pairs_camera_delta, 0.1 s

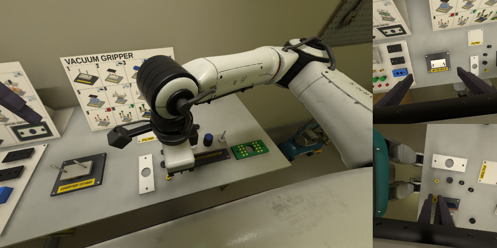R -24 117 358, 0 63 78, -24 -76 61, 15. L -401 0 260, 0 63 78, 97 -19 15, 128. Base. Head -14 51. Camera 1286, 0 -63 -78

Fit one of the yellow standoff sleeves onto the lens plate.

R: position x=+26 y=-40 z=-21 rotation rx=-0.2 ry=+0.3 rz=-0.2 grip=-15 | L: position x=+0 y=+0 z=+0 | base forward=+0 left=+0 turn_left=+0.0 | head pan=+0.0 tilt=-0.2
